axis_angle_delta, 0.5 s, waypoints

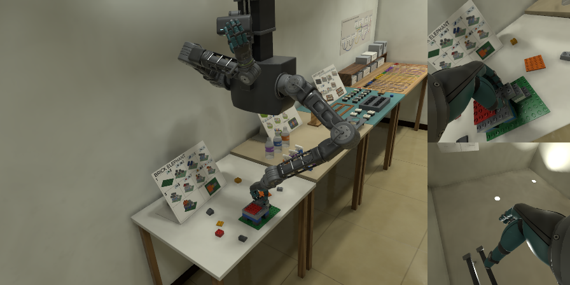R 396 159 1701, 11 -41 91, 63 73 25, 96, tips 15 -12 123, 21 106 124, 4 106 125, -13 107 122. L 276 177 849, -5 1 -100, 2 100 1, 26, tips 16 -25 124, 24 -67 125, 7 -67 125, -10 -43 56. Base. Camera 1350 999 1862, -62 -64 -44, -68 73 -11

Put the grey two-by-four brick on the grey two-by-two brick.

right position: 0.0 0.0 0.0; thumb: 0.0 0.0 0.0
left position: -0.1 0.0 -0.9; rotation: 0.74 0.47 0.48 0.1; gripper: 1.1; thumb: 0.3 -3.1 -1.1; index: -0.2 1.6 -0.5; middle: -0.1 1.4 -0.5; ring: 0.0 0.0 0.0
base: 0.0 0.0 0.0
